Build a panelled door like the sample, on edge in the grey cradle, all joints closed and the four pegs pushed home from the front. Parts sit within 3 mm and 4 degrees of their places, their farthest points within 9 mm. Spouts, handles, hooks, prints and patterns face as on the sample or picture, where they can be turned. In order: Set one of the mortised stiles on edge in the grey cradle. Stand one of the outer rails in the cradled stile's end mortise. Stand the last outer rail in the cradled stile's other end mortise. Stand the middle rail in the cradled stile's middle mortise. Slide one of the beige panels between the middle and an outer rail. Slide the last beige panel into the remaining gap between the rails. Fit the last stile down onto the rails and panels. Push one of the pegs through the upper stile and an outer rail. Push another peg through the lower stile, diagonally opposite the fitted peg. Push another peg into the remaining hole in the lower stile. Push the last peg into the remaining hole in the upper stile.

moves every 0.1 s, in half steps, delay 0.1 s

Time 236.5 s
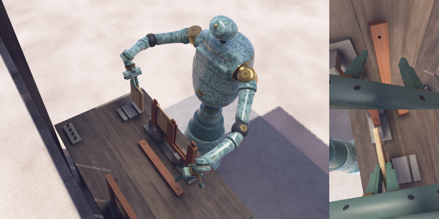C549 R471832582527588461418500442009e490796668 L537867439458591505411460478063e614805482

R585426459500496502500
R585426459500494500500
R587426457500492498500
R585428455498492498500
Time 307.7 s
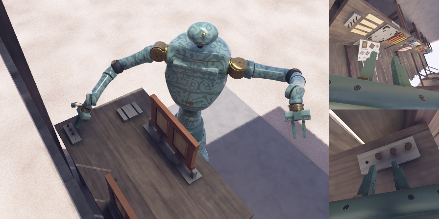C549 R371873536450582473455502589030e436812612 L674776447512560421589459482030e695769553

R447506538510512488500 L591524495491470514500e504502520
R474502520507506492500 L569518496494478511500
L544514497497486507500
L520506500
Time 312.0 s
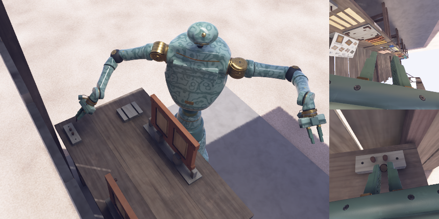C549 R377863543435564459439489579014e435803628 L695782445523557421595470506030e697769557

R598472489493474532500
R605472486493474532500e547544547
R611474484493474532500e547544539
R615478484493474532500e550544534
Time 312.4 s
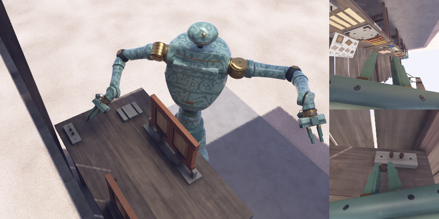C549 R399857540432547443429479567014e443810639 L695782445523557422595470506030e697770557

R615480484493472532500e551542528
R617480481495472532500e546536523
R617484481494472530500e540532516
R619484481494472530500e537530510
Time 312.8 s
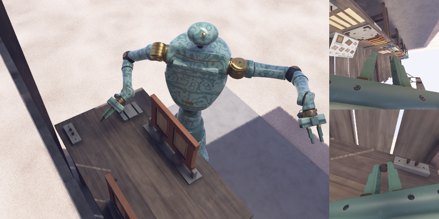C549 R423852537436530429424465554014e453818645 L695782445523557421595470506030e697770557

R619484481494472530500e532526507
R615484482496472531500e525522503
R613486482496472531500e520518498
R605490484496472529500e513516495
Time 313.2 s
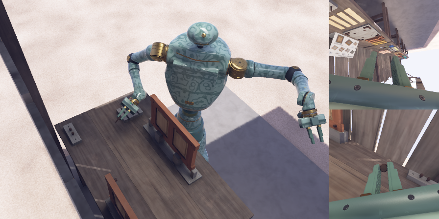C549 R450848532447512416425448539014e460825647 L695782445523557421595470506030e697770557

R585492488497476523500e507510494
R560496491497484515500e503508493
R527498494500492508500e501502496
R508500498e500500498
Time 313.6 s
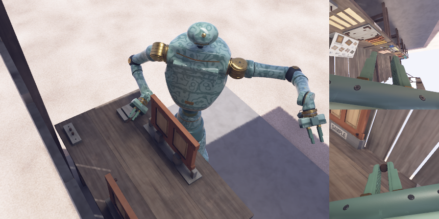C549 R463847531456505410427440532014e462827646 L695782445523557421595470506030e697770557

hold
hold
hold
B500500498
R500500500 B500500492
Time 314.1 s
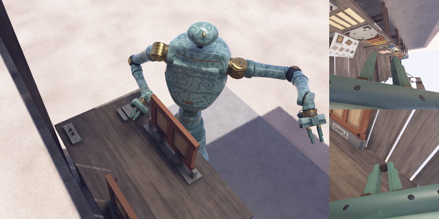C549 R463847530457505410427439531014e462827646 L695782445523557422595470506030e697770557

B500499485
B500498479
B500498473
B501498467
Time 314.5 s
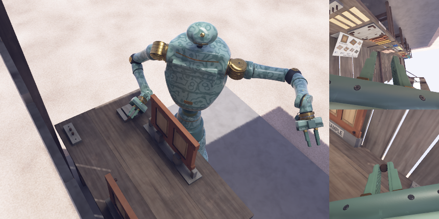C549 R460847535453505412429439535014e463827650 L687782440520557420595470502030e695770553

R500500500 B501498461
B501497456
B500497451
B500497446
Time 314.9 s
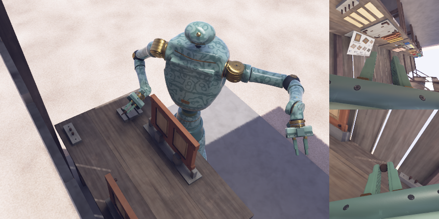C549 R452847548443505418433439543014e468827660 L667782426510557419595470491030e688770539

B500496440
B501496435
B501496432
B501495427
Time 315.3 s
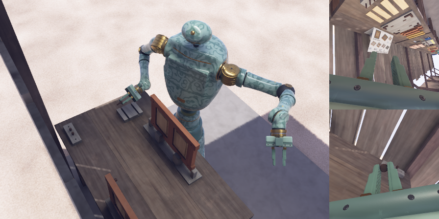C549 R443847569429505429442439554014e478827676 L633782411496557418592470474030e674770519

B501495425
B501495421
B501495418
B501494415
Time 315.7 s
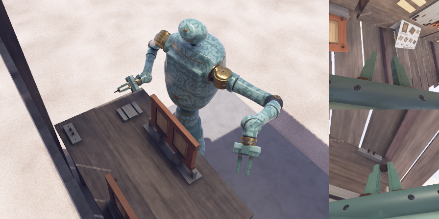C549 R437847597416505447455439565014e495827693 L588782401478557421584470455030e652770498

B501494413
B501494412
B500494411
B500494412
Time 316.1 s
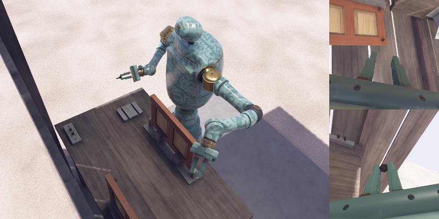C549 R438847629405505470473439574014e518827708 L535782402459557429570470435030e622770480

B501495411
B501495410
B501494412
B501494413
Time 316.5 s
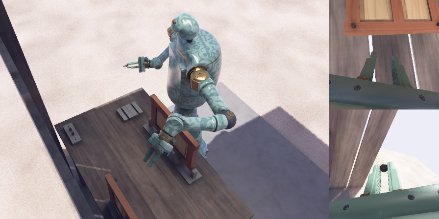C549 R448847661400505495493439579014e545827717 L483782417442558442551470419030e587770469

B501494414
B501495416
B501495418
B501495421
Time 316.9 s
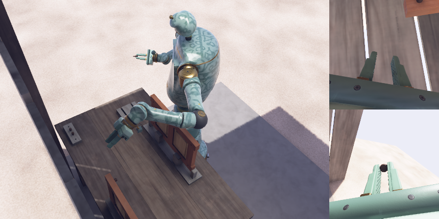C549 R464847689402505520512439578014e572827718 L439782443430557458530470409030e552770468

B500495424
B500495427
B501495432
B501496436
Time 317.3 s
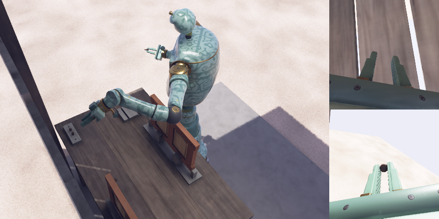C549 R487847711410505543531439573014e602827713 L403782478422557476507470405030e515770477

B501497441
B500497445
B501496451
B501497456
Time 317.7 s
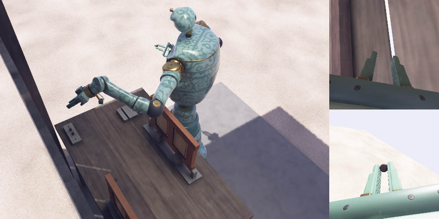C549 R502847721417505555541439568014e615827707 L385782503419557488493470405030e498770485

B501497460
B500498467
B500498473
B500499479
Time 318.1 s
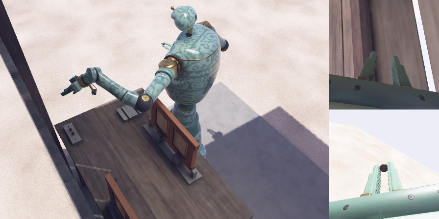C549 R514847727423505564548439563014e626827701 L375782523418557497483470406030e484770493

B500499485
B500500492
hold
hold
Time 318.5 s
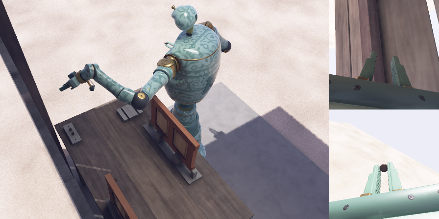C549 R519847729426505567551439561014e630827697 L372782530418557500479470407030e479770497

hold
hold
L488504511498494498500
L474512522493488497500
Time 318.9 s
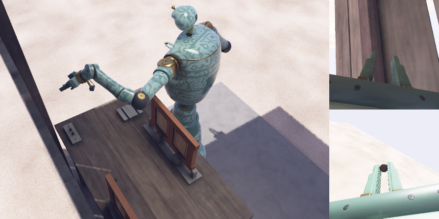C549 R519847729426505567551439561014e630827697 L372782530418557499480470407030e479770497

L451526539489480494500
L435538549486470493500
L428554554486464491500
L431566550488460492500
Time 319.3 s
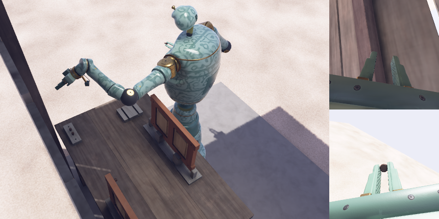C549 R519847729426505567551439561014e630827697 L359790540424561478496462407030e459774511

L439578540493460495500
L447588530497460497500
L457598519502460498500
L468606511506460499500e460530588
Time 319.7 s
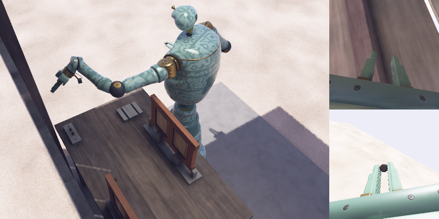C549 R519847729426505567551439561014e630827697 L349805546434562459518460410030e447779527

L484614501510460500500e473530575
L496614493515462501500
L511618483521464502500
L520616477525466501500
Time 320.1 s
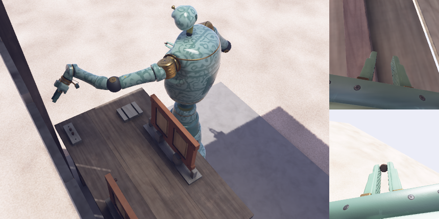C549 R519847729426505567550439561014e630827697 L345829546447567448542467415030e441786544

L531614473527468500500
L541608471527470502500
L551600469529472502500
L559596469531474500500
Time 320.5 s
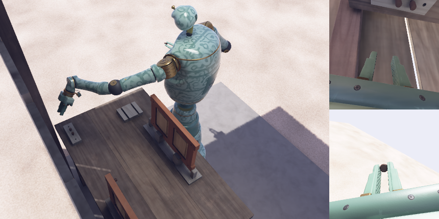C549 R519847729426505567550439561014e630827697 L352852540458576450561483423030e442794546

L565588470532476497500e528516441
L566578472530478498500
L554558476524482499500
L538538486518488498500
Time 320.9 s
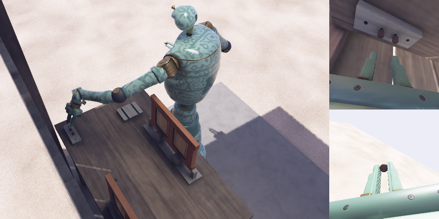C549 R519847729426505567550439561014e630827697 L365870534467586461573498432030e448799534

L519516494
hold
L502500500
hold
L500502500
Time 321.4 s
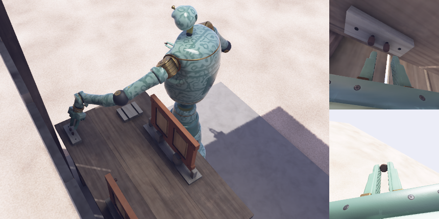C549 R519847729426505567551439561014e630827697 L369874533469589465576501435030e451799530

L499512496
L498526490500498498500
L495538485
L490544482
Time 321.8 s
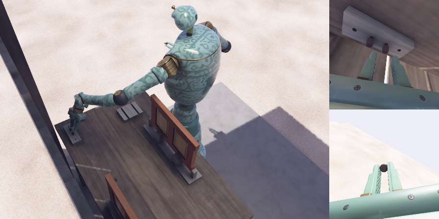C549 R519847729426505567551439561014e630827697 L369877531470589465576500435030e450802533

L491534486
L496518493
L500506498500500500500
L500502498
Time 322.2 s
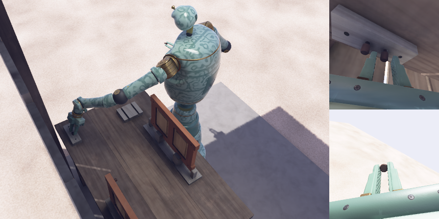C549 R519847729426505567551439561014e630827697 L367883529470589465576500435030e449804537

hold
L500498500500500500470
hold
hold
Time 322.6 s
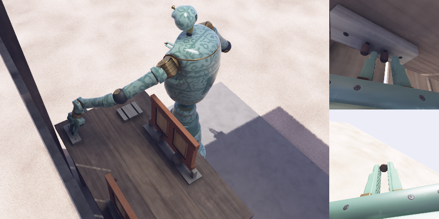C549 R519847729426505567551439561014e630827697 L367883529471589465576500436015e449805538

hold
L500500500
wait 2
L500492500
L500482500
L500468500
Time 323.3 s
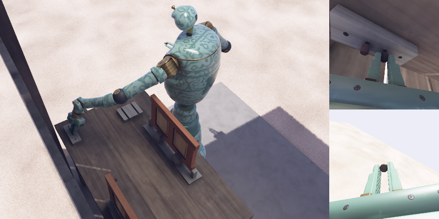C549 R519847729426505567551439561014e630827697 L367883529470589465576500436014e449804537

L502456498
L502446500
L500438500
L500424500
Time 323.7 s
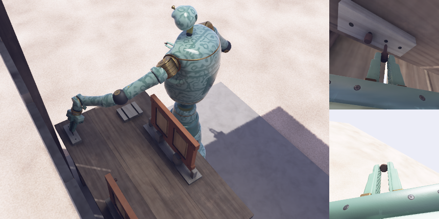C549 R519847729426505567551439561014e630827697 L367875529470589465576500436014e450800532

L500412500
L502398498
L500388498e501452475
L502382498
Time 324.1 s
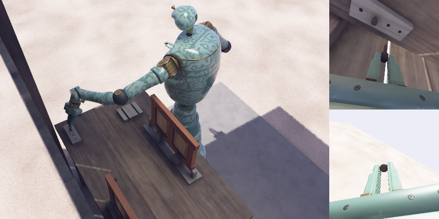C549 R519847729426505567551439561014e630827697 L367857529470589465576500435014e451793526

L502382500
L500380500
L500384500
L500382500
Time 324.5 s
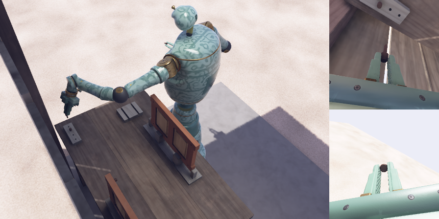C549 R519847729426505567551439561014e630827697 L367832529470589465576500435014e451784522

L500384500
L500382500
L500384500
L500394500
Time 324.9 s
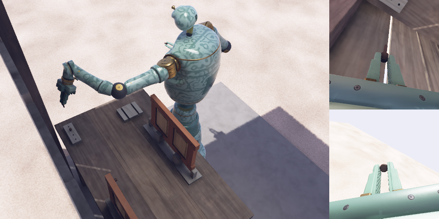C549 R519847729426505567551439561014e630827697 L367804528470589465576500436014e448776526

L500406500
L500432500
L500456500
L500480500
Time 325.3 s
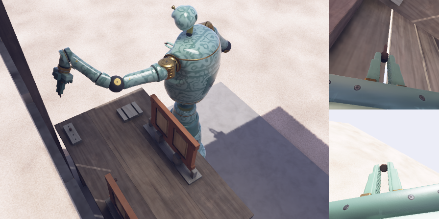C549 R519847729426505567551439561014e630827697 L367788528470589464577500436014e446771530

hold
hold
hold
B499501504
B496501512
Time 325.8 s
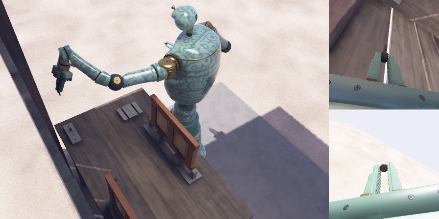C549 R519847729426505567550439561014e630827697 L366785528470588464577500436014e445770531

L502498498 B493502522
B489503530
L503498497 B486505538
B484506547
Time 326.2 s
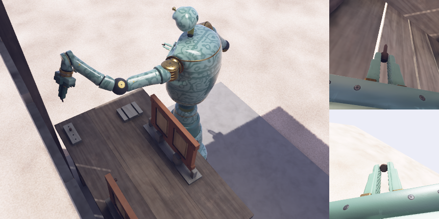C549 R513847723421505561546439564014e627827699 L375785513473588462581500441014e451770523

B482506555
B479506561
B477507567
B475508573
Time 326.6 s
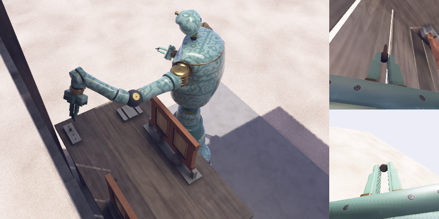C549 R501847708412505548535439571014e618827703 L399785478479588458589500455014e471770502

B473508577
B472508581
B471508584
B470508586
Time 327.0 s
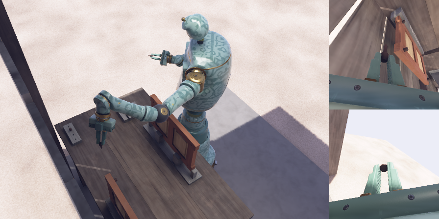C549 R489847685404505527518439577014e604827706 L441785437489588454597500477014e505770478

B470508586
B470509586
B471509585
B471508584
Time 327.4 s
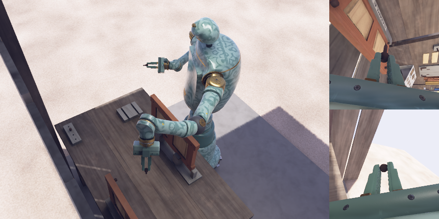C549 R481847653400505499496439579014e585827705 L504785402502588453600500504014e560770457

B473507580
B474508575
B476508569
B478507564
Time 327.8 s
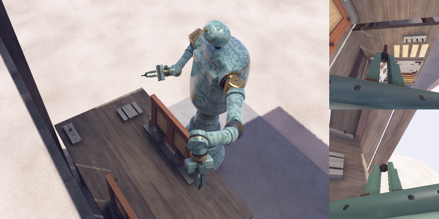C549 R482847627403505477479439576014e571827700 L560785388512588455597500526014e602770454

B480506558
L498498502500500498500 B482505552
B485505543
B489504535
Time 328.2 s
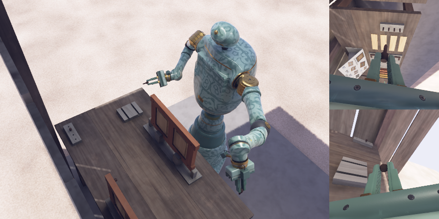C549 R486847612407505464469439573014e564827697 L595785385519588457592499539014e625770456

B492503526
B494502517
B497501508
hold
